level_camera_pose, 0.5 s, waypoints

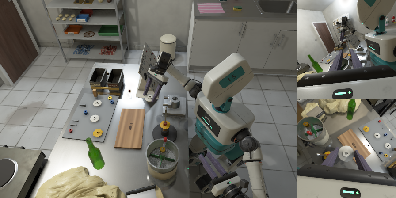R -24 912 896, -37 87 -33, -68 -1 74, 66. L 234 882 473, -40 7 92, 91 18 38, 32. Base. Camera 1210, -2 72 69, 100 3 0
R494728474463587467432499574066 L558721368460507592591518538032 B500500500

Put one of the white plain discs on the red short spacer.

R524725465476587458413500549056 L558721368460507591591518538032
